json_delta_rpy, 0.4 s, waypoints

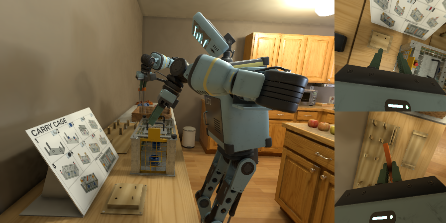R 499 -307 1198, 17 -37 -91, -91 -41 0, 11. L 439 353 1122, 49 0 -87, -1 -100 -1, 40. Base. Camera 455 997 1270, -11 -98 -17, -99 10 5

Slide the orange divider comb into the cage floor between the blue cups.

{"right": {"position": {"x": -38.0, "y": 154.3, "z": 53.5}, "rotation": {"roll": 1.3, "pitch": -0.7, "yaw": 25.3}, "grip": 0.00}, "left": {"position": {"x": 0.2, "y": 0.1, "z": -0.1}}}
